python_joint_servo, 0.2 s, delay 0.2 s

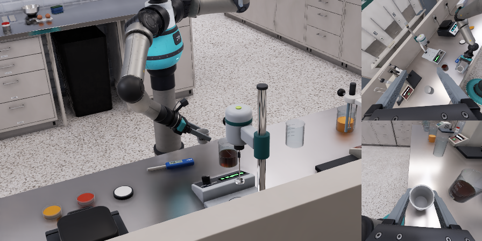R joints 34 65 -117 122 -62 -46 -71, 226 -120 64, 64 49 -59, 60 -80 -1, 53. L joints 74 46 -24 116 -74 88 -30, 367 65 568, 27 -78 -56, -91 -2 -42, 80. Torso joints 487. Camera 829 -1704 980, -36 82 -45, 92 38 -7
right.servo_j([0.588, 1.133, -2.042, 2.134, -1.076, -0.796, -1.245])
right.gripper.move(0.053)
left.servo_j([1.290, 0.796, -0.413, 2.016, -1.289, 1.533, -0.522])
left.gripper.move(0.080)
torso.move(0.487)

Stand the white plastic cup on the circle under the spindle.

right.servo_j([0.581, 1.379, -1.985, 2.226, -1.099, -0.831, -1.068])
right.gripper.move(0.052)
